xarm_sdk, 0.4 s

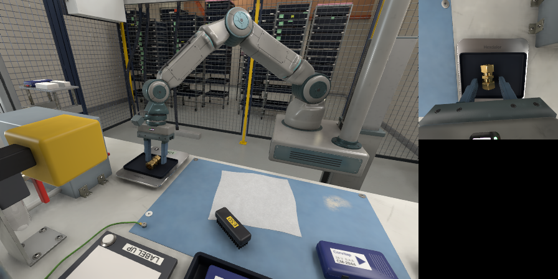R 528 419 41, -1 17 -99, 100 8 1, 48. Camera 167 887 379, 31 -85 -42, -94 -35 2
arm.set_servo_cartesian([527.6, 419.4, 40.8, 179.7, -9.8, 94.8])
arm.set_gripper_position(369)

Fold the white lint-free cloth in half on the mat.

arm.set_servo_cartesian([525.6, 418.8, 64.7, 179.7, -9.8, 94.3])
